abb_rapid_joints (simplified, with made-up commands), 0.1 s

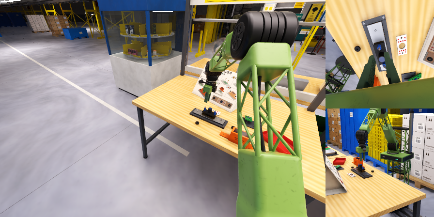R joints -15 40 85 0 55 -58, 914 224 137, 0 0 -100, 95 -30 0, 24. Torso joints 608. Base. Camera 21 226 666, 76 29 -58, 35 -94 0
MoveAbsJ [-14.7,40.2,85.0,-0.2,54.8,-57.5], v10, fine, tool0;
g_MoveTo 24.0;
Set_torso [607.9];
Set_base [0.0,0.0,0.0];

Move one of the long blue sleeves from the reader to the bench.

MoveAbsJ [-14.8,41.5,86.7,0.0,52.0,-57.6], v200, fine, tool0;
Set_base [-0.2,-0.1,0.0];
